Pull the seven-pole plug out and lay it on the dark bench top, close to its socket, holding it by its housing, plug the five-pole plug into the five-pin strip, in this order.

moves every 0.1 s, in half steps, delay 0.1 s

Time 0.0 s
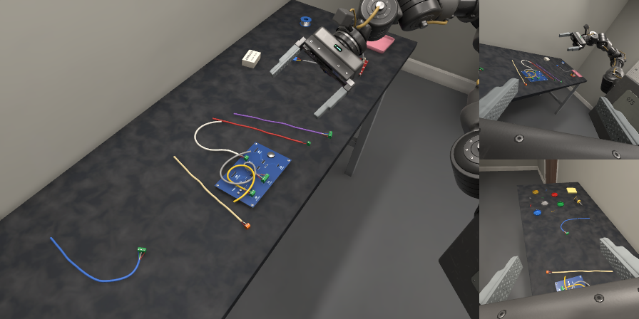C548 R526623403430550449431472567110e637597453 L529625260498507600595469504110e578659171

hold
L500498500
Re499498501 L500494500e500494500
Re500492503 L500488500e500488500
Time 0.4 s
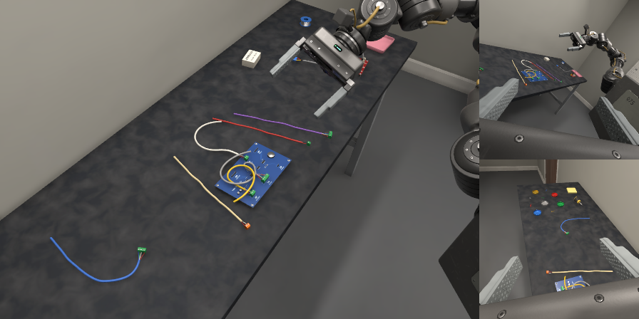C548 R526623403430550449431472567110e637597453 L529625260498507600595469504110e578659171

R500502500e500488503 L500482500e500482500
Re498486504 L500476500e500476500
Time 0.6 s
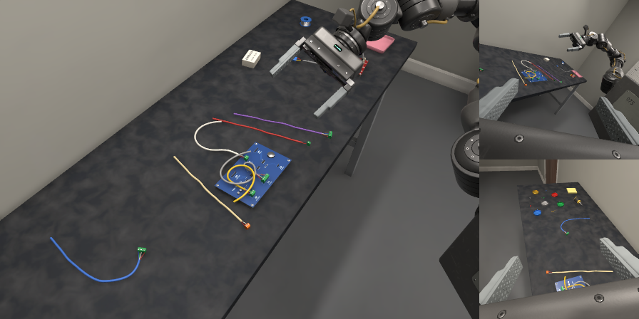C548 R526623403430550449431472567110e637596453 L528623260498507600595469504110e578657171

Re498484507 L500470500e500470500
Re498478507 L500466500e500466500
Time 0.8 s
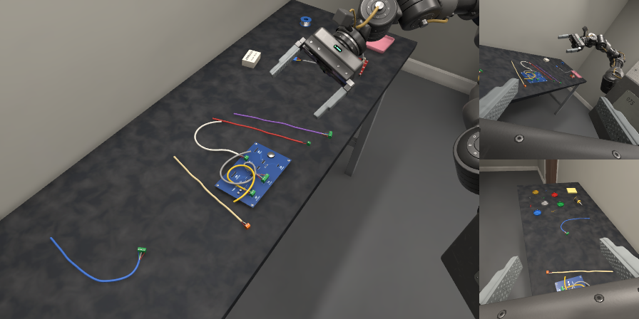C548 R526624403430550449431472567110e637594454 L528620260498507600595469504110e578654171

Re498476507 L501464501e501464499
Re497474505 L501460499e501460499
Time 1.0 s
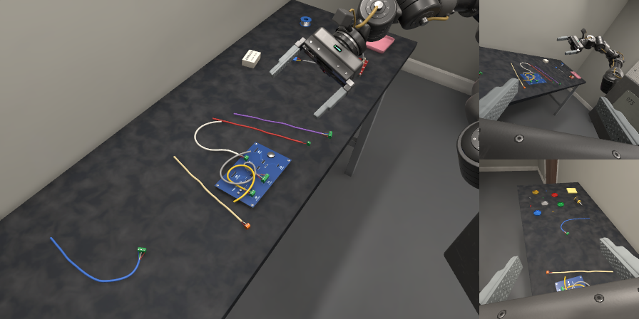C548 R526624403430550449431472567110e637592455 L528617260498507600595469504110e578650171

Re497474505 L501458499e500458500
Re497474505 L500456500e499456501
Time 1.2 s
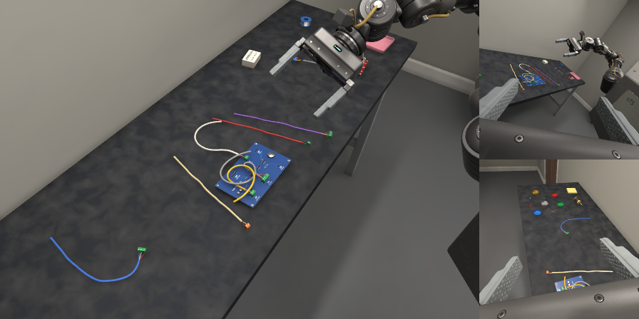C548 R526624403430550449431472567110e637589455 L529613260498507600595469504110e578646171

Re495474507 L500456500e499456501
Re495470507 L500456500e500456500
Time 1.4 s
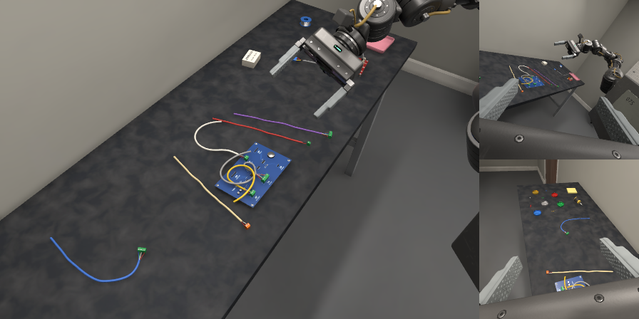C548 R526624403430550449431472567110e636586456 L529608260498507600595469504110e578641171

Re494470505 L500456500e500456500
Re494472505 L500460500e500458500
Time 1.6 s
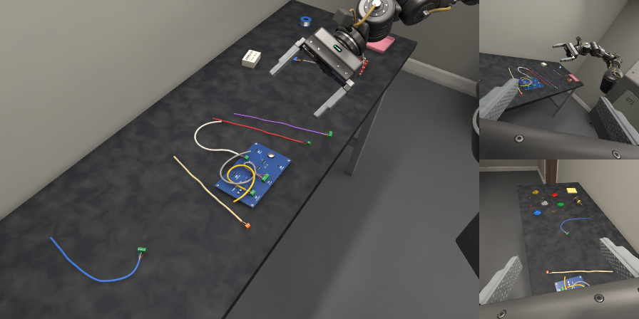C548 R526624403430550449431472567110e636583457 L529603260498507600595469504110e578636171

Re494474505 L500464500e501462499
R500498500e494476505 L500466500e503466500
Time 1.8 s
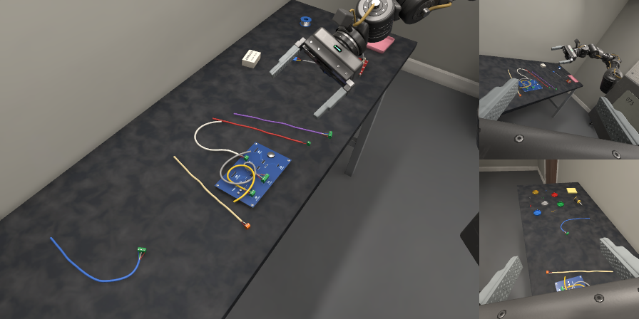C548 R526624403430550449431472567110e635580457 L529599260498507600595469504110e578632171

Re496480504 L500472500e500472500
Re496484504 L500476500e500478500
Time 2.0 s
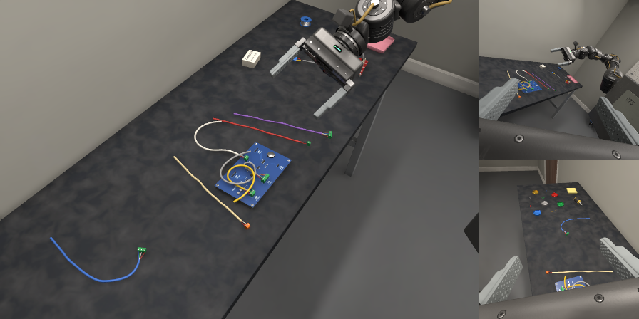C548 R526623403430550449431472567110e634578458 L529596260498507600595469504110e578629171

L500482500e500482500
L500488500
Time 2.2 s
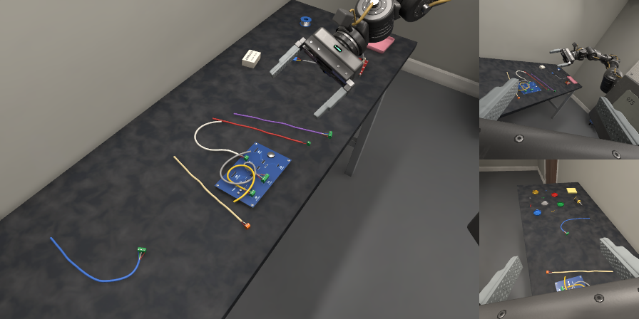C548 R526624403430550449431472567110e634577458 L529594260498507600595469504110e578627171

hold
hold
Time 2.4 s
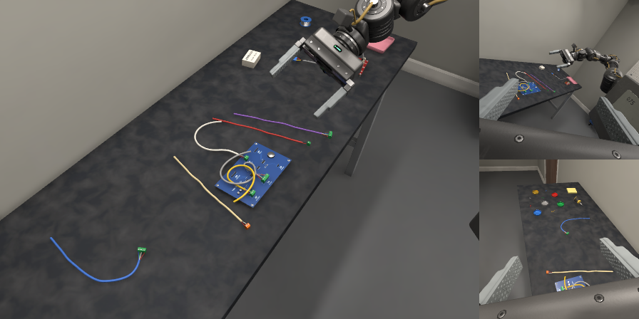C548 R526624403430550449431472567110e634577458 L529593260498507600595469504110e578627171

hold
hold
R498510504499508496495
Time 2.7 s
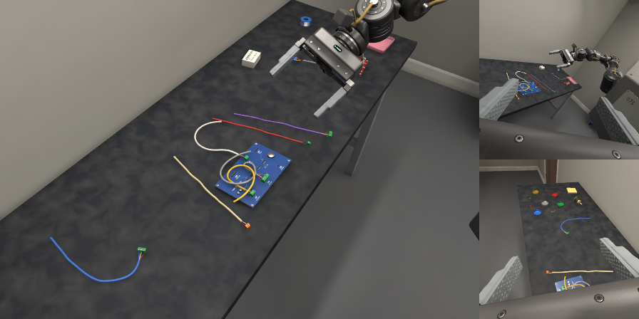C548 R526624403430550449431472567110e634577458 L528593260498507600595469504110e578627171

R495524510498516494484
R491540514496524490500
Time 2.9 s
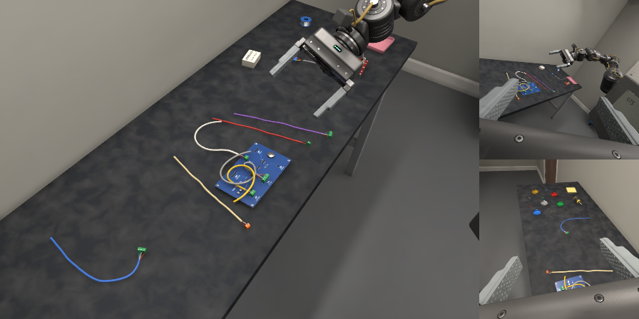C548 R525625403429551451433474570110e633577458 L529593260498507600595469504110e578627171

R488552516494532487476
R489560518494536484500
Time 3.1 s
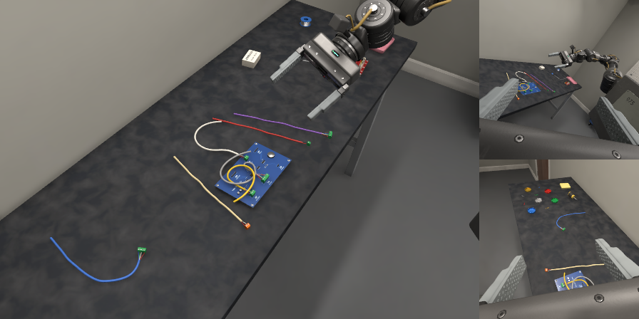C548 R524630405427553457439477576087e631577459 L529593260498507600595469504110e578627171

R489562518494536484489
R489562518494536484500
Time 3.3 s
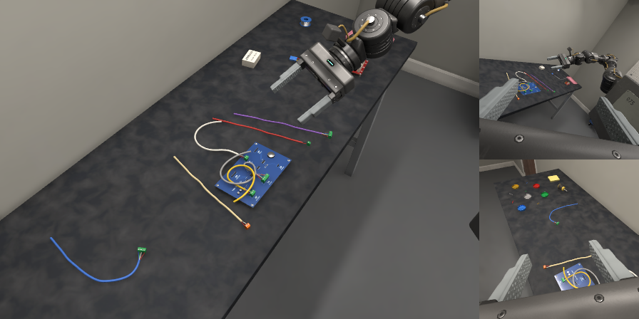C548 R523636407425556465448482584075e627578460 L528593260498507600595469504110e578627171

R490560519494538484489
R492560518494538484500
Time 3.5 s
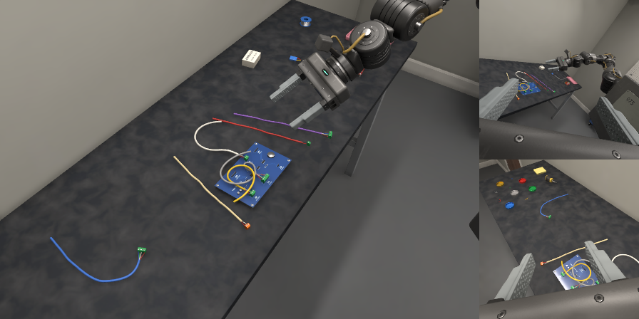C548 R522643409424559474459487590064e622579461 L529593260498507600595469504110e578627171

R493562517495536483489
R495562515497536484500
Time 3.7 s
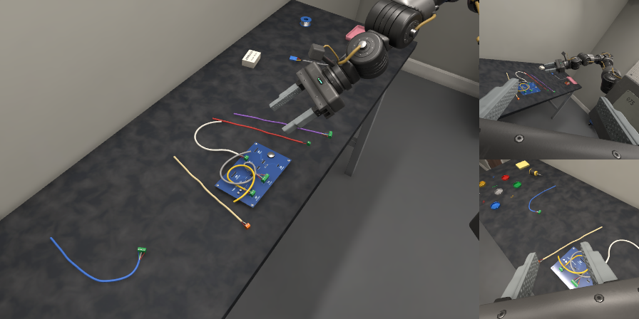C548 R521649410425563483471492595053e616581462 L529593260498507600595469504110e578627171

R495562515495536486489
R495560515494536484500
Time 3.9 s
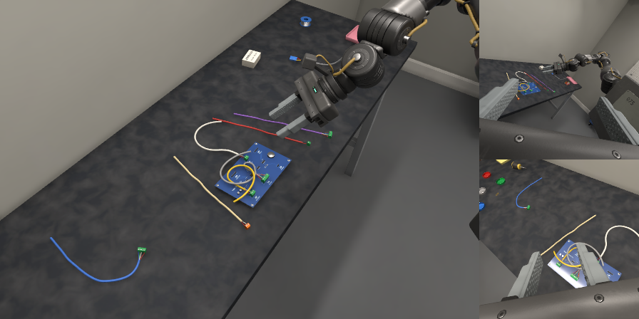C548 R521655412427567491483494598041e610583462 L529593260498507600595469504110e578627171

R495562515494538484500
R496562514494538484500
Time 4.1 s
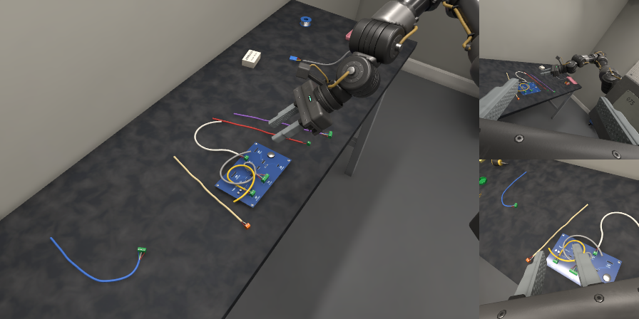C548 R520662414430571499496498600037e602587462 L529593260498507600595469504110e578627171

R496562514494536484500
R498562513495536483500
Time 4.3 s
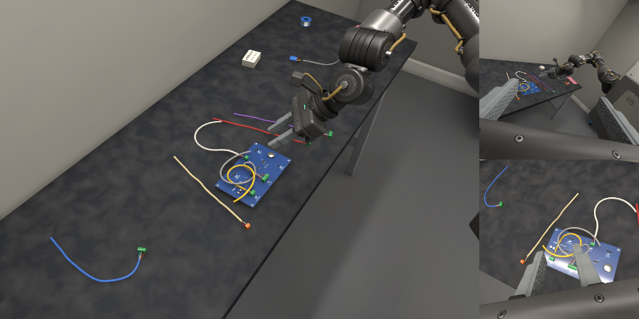C548 R519668415434575506509500600037e595593462 L528593260498507600595469504110e578627171

R499564511495538483500
R501564513495538483500
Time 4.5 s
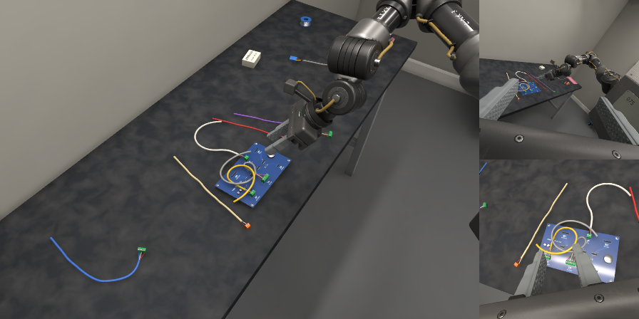C548 R519675416440579512522501598037e586601460 L529593260498507600595469504110e578627171

R501564513495538483500
R501564510494536484500e441558472
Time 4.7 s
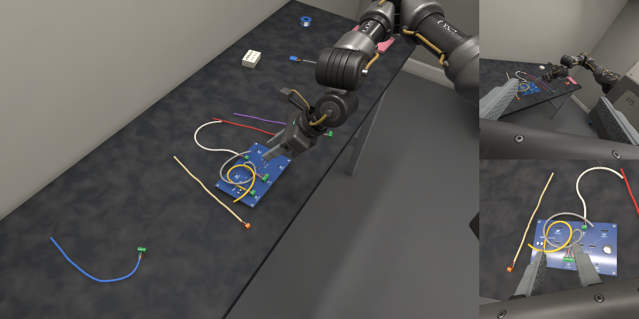C548 R519681417447583518535502594037e580608458 L528593260498507600595469504110e578627171

R504564507495534486500e446544473 L501498499
R502550506498526489500e458530476
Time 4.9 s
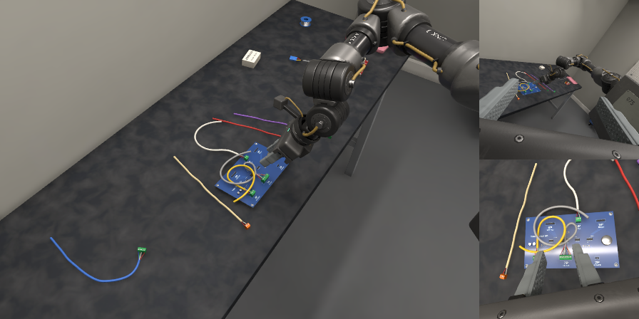C548 R519688418454586522546502589037e574613455 L528593260498507600595469504110e578627171

R503534503498518491500e473522481
R501518501e486508491
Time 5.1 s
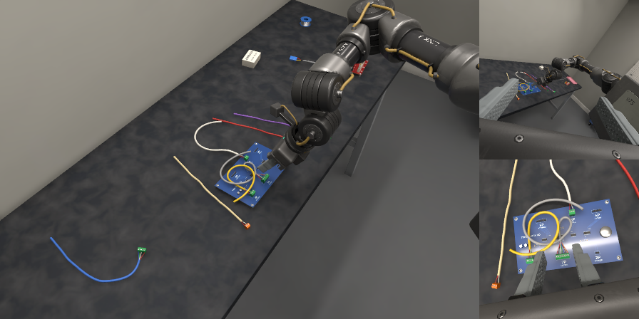C548 R520693419459588525554501584037e571615453 L528593260498507600595469504110e578626171

R503506500e495502494
hold
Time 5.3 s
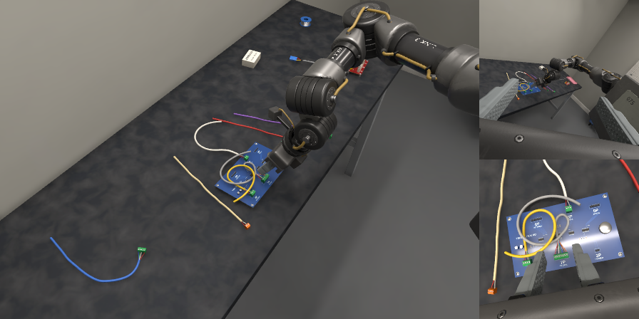C548 R520695419461588526556500583037e571615453 L528593260498507600595469504110e578627171

hold
R500512500
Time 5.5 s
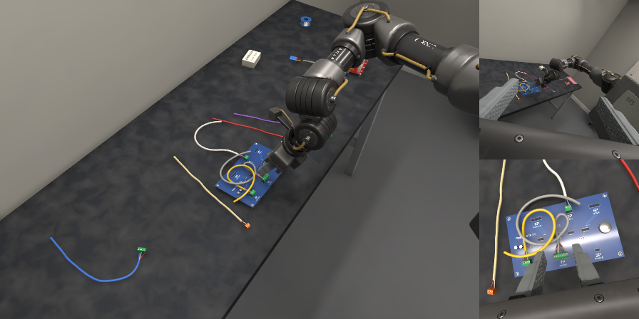C548 R520694419461588526556500583037e571615453 L529592260498507600595469504110e578627171

R499526499
R499534499
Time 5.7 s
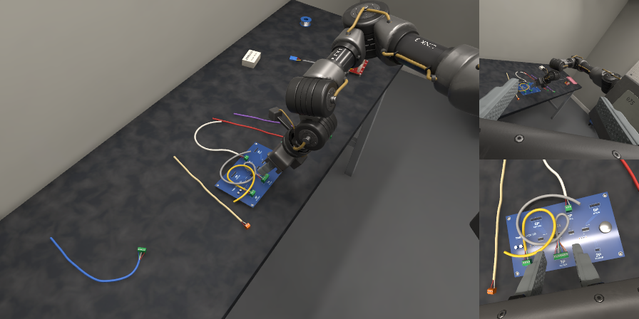C548 R520696419461588526556500583037e571616453 L529593260498507600595469504110e578627171

R500534500
R500530500
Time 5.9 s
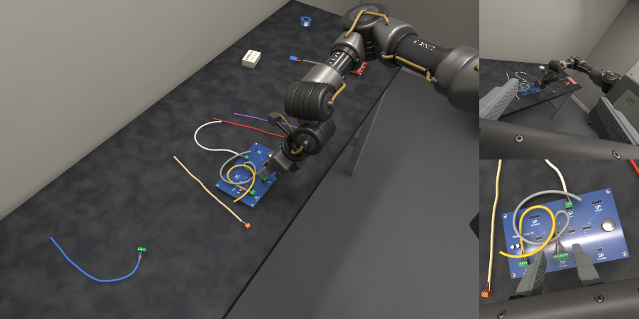C548 R520700418461588526556500583037e571618453 L529593260498507600595469504110e578627171

R500524500
R500514500
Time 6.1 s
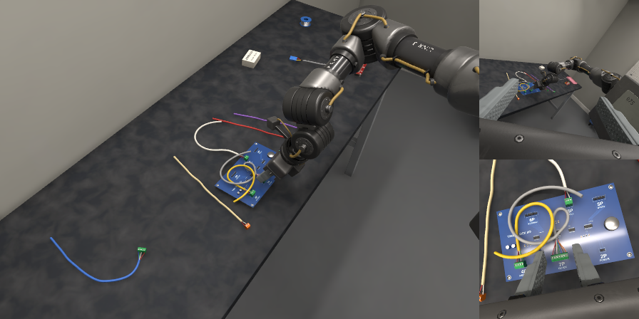C548 R519703419461588526556500583037e571619453 L529593260498507600595469504110e578627171

hold
hold
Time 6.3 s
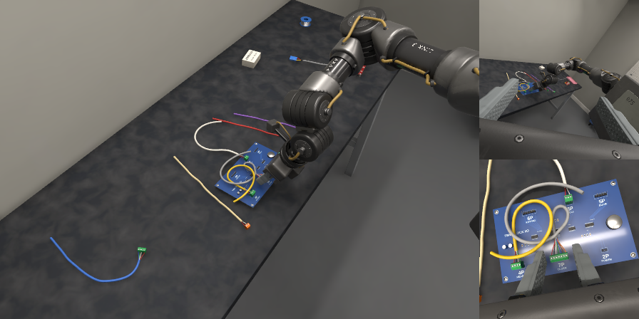C548 R519704419461588526556500583037e571619453 L529593260498507600595469504110e578627171

hold
R501500499500502500462
hold
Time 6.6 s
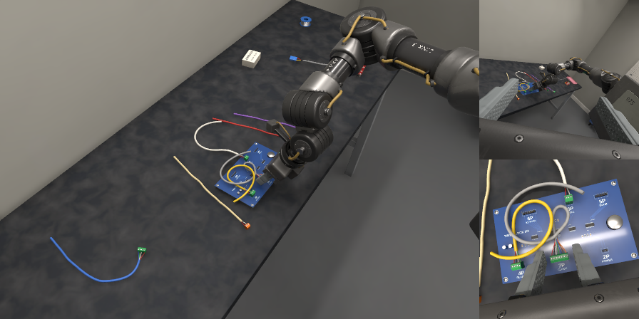C548 R520704419461588526556500583037e571619453 L529593260498507600595469504110e578627171

R500500500500500500500
hold
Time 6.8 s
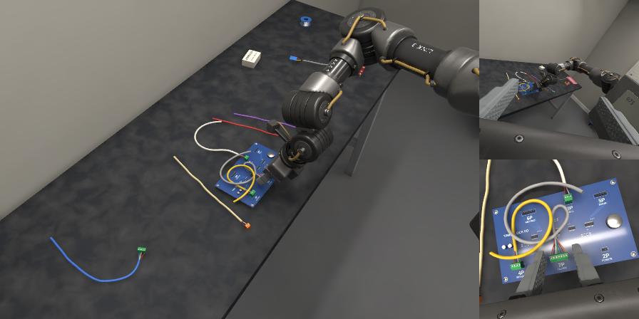C548 R520704418461588526556501583025e571619452 L529593260498507600595469504110e578627171

hold
hold
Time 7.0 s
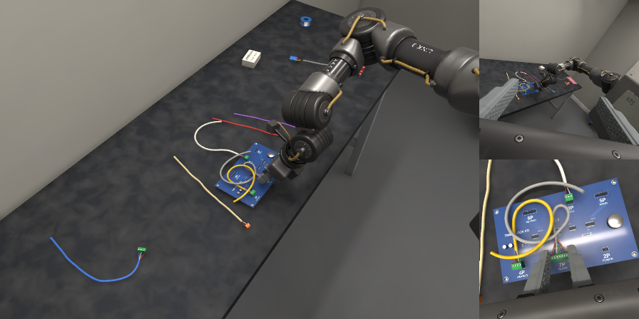C548 R520704418461588526556500583024e571619452 L529593260498507600595469504110e578627171

R501498501
R501494501
R501488501
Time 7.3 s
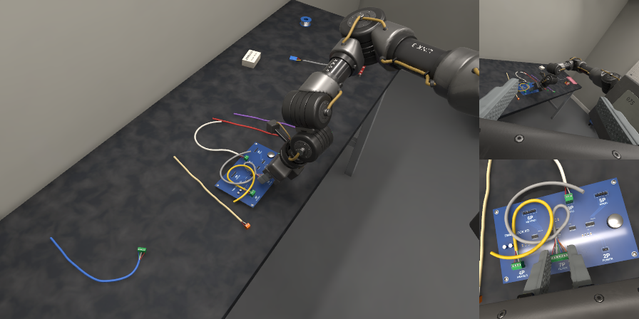C548 R520704418461588526556500583024e571619452 L528593260498507600595469504110e578627171

R501484501
R501478501
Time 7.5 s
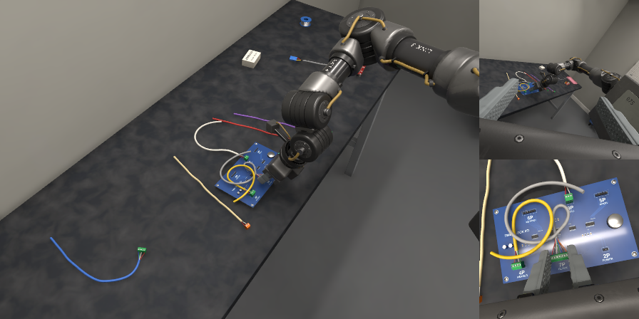C548 R520704418462589526556500583024e571619453 L528593260498507600595469504110e578627171

R501474501
R501472501
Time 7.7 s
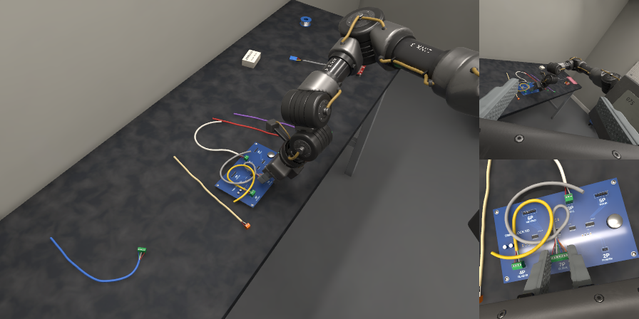C548 R520703418462589525556501583024e571618453 L528593260498507600595469504110e578626171

R501478501
R499490501
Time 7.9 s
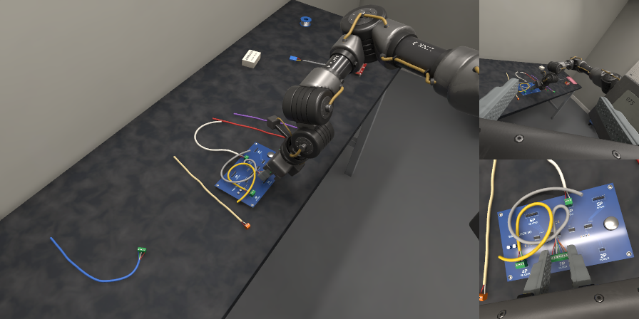C548 R520700418461588526556500583024e571618453 L529592260498507600595469504110e578626171

hold
hold
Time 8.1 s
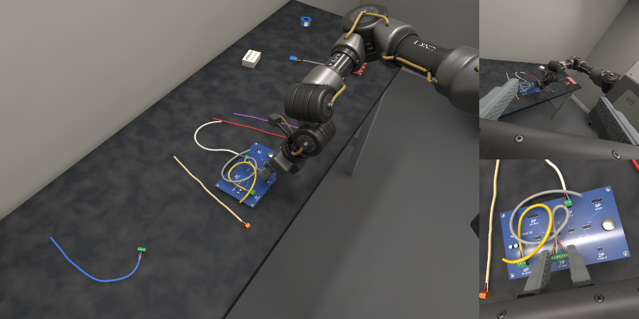C548 R520699419461588526556500583024e571617453 L529593260498507600595469504110e578627171

hold
hold
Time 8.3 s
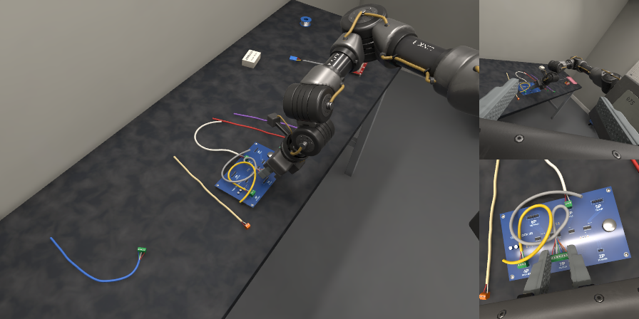C548 R520699419461588526556500583024e571617453 L528593260498507600595469504110e578627171

hold
R508500491500504500500
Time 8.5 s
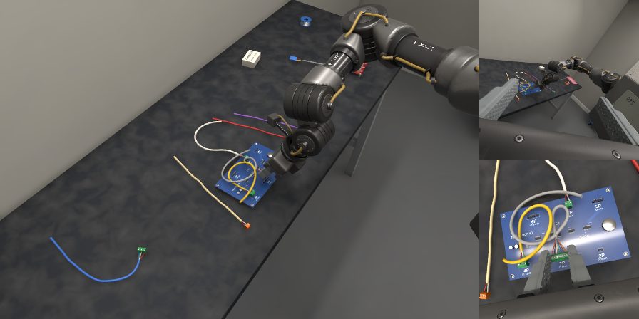C548 R520699419461588526556500583024e571617453 L529593260498507600595469504110e578627171

R515498481500508500500e473508484
R520498477500510500500e458494476
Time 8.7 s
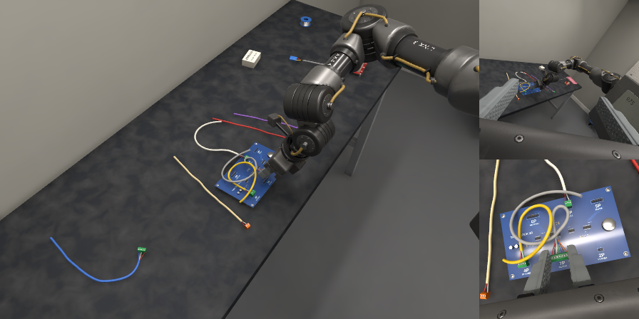C548 R521699417461588527558501582024e569618451 L529593260498507600595469504110e578627171

R521498476500512500500e442472474
R521500476501512499500e431462467
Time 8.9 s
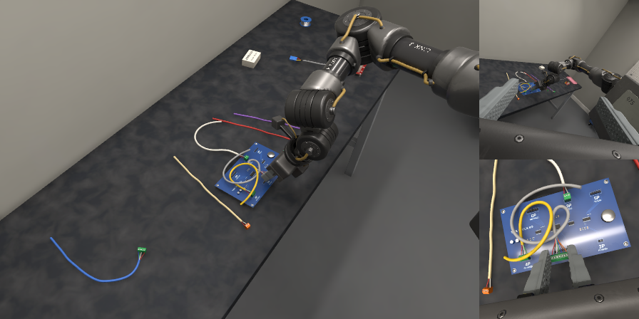C548 R523699415462588528561501580024e563616449 L529593260498507600595469504110e578627171

R521498479501512499500e425456457 L500500500
R529502472500516497500e409452439
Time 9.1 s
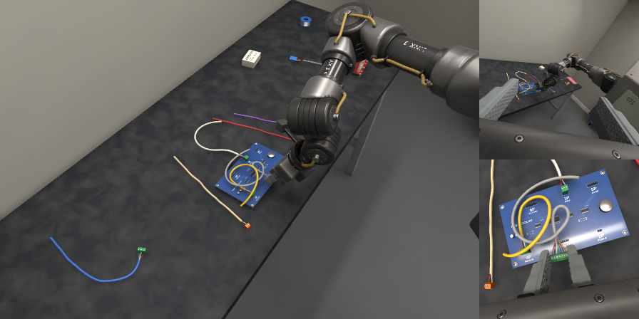C548 R525699412463588530564501577024e556611445 L529592260498507600595469504110e578626171

R537504467500520497500e392450411
R539512466501524499500e389468393
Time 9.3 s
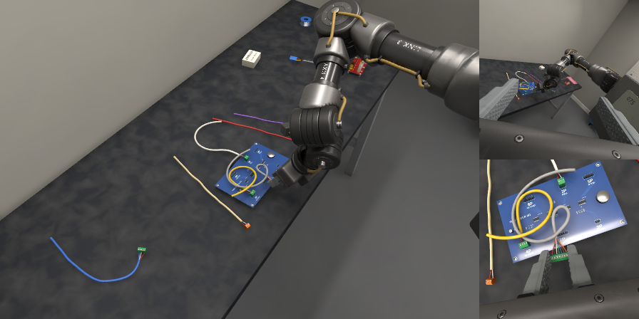C548 R528699409465588531568501573024e545606437 L529593260498507600595469504110e578627171

R534526469501526499500e410496393
R524534482501522499500e440510420
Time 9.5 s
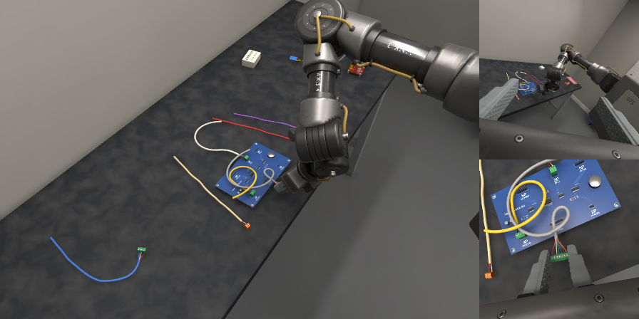C548 R532701406468588534574501567024e535605426 L529593260498507600595469504110e578627171

R507534499501516499500e470506457
R498526507499510499500e495500491
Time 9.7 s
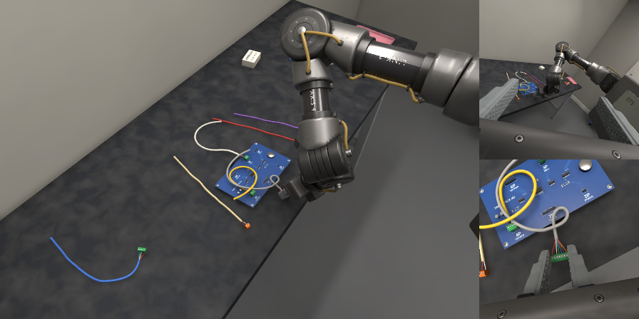C548 R533704404471588537579500561024e532606420 L528593260498507600595469504110e578627171

R494518508
R497510505
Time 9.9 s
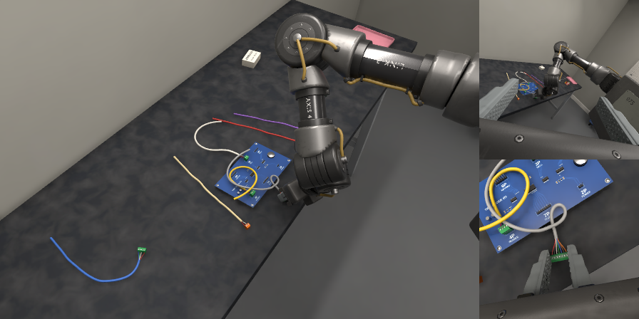C548 R533707405472588538581500559024e532606421 L528593260498507600595469504110e578627171

R500504503500500500500
hold
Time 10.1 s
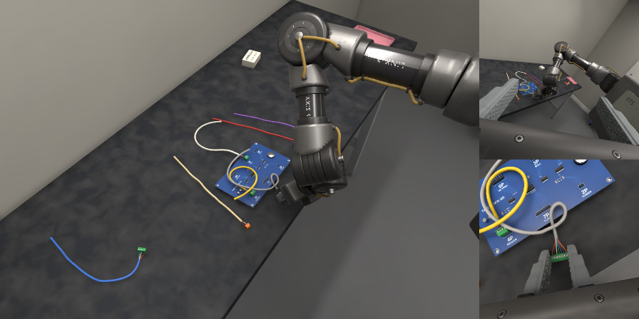C548 R533707406472588538581500559024e532606422 L529593260498507600595469504110e578627171

hold
R499502501500500500514
